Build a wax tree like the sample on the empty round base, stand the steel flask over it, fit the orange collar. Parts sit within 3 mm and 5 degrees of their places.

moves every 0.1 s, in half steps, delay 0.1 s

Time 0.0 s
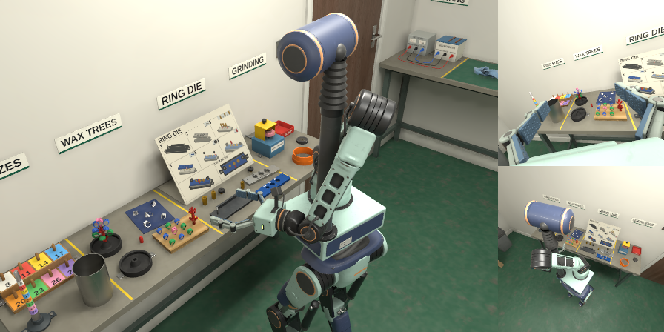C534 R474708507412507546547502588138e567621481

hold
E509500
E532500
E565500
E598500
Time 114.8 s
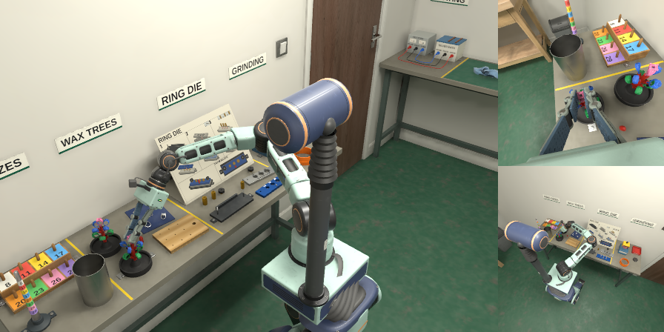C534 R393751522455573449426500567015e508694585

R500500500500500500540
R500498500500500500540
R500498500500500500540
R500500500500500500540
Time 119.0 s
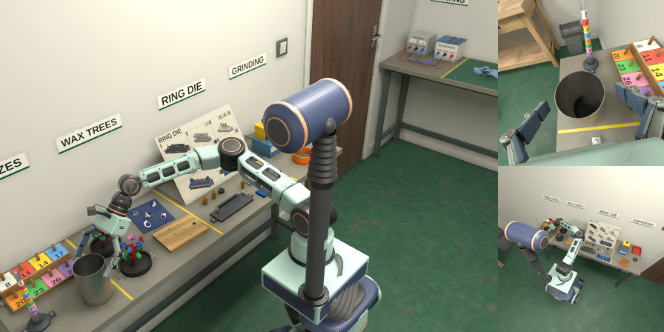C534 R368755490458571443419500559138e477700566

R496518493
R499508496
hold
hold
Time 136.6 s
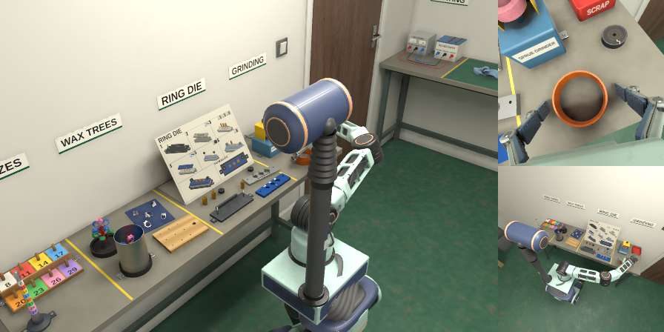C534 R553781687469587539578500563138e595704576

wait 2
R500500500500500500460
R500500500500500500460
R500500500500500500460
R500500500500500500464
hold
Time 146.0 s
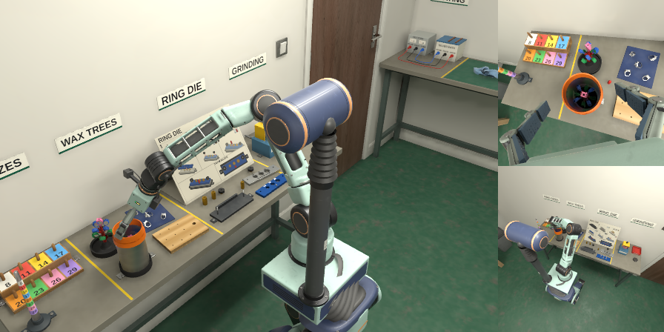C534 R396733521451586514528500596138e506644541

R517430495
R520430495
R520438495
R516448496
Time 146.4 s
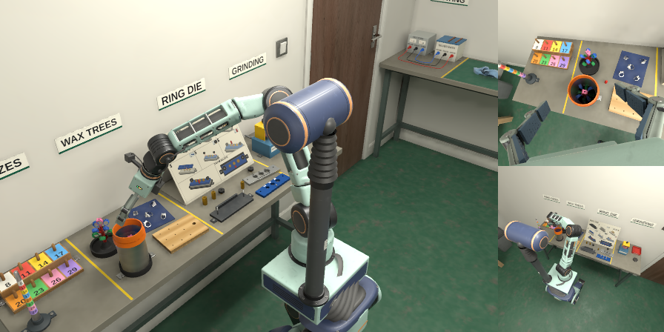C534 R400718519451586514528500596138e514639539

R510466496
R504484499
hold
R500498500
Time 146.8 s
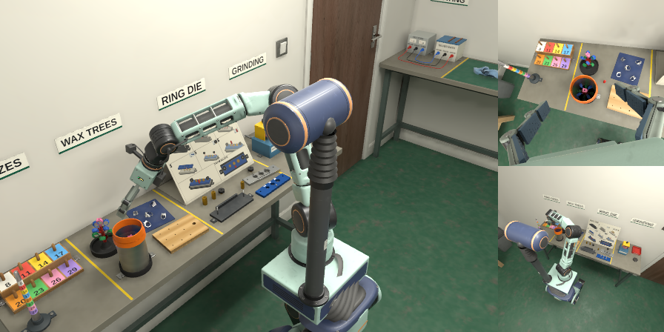C534 R402712519451586514528500596138e518637537

hold
R500500500
hold
hold
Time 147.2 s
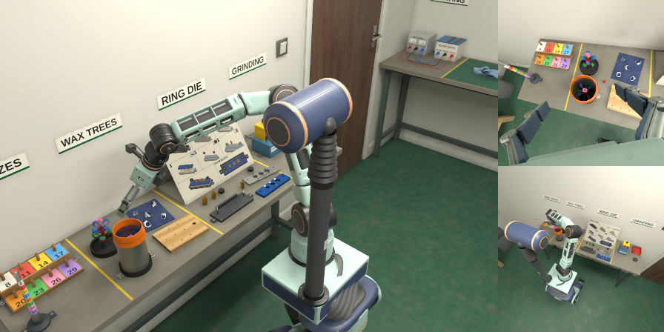C534 R402712519451586514528500596138e518637537

hold
hold
hold
hold
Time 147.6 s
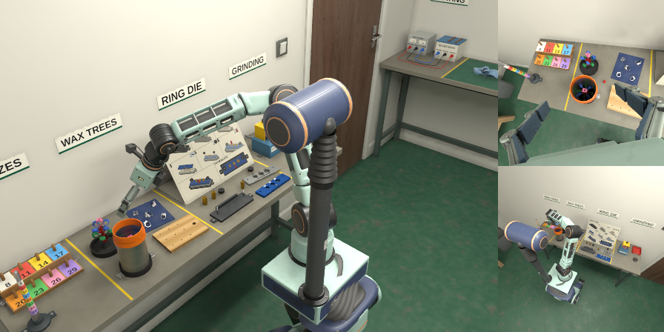C534 R402712519451586514528500596138e518637537

done
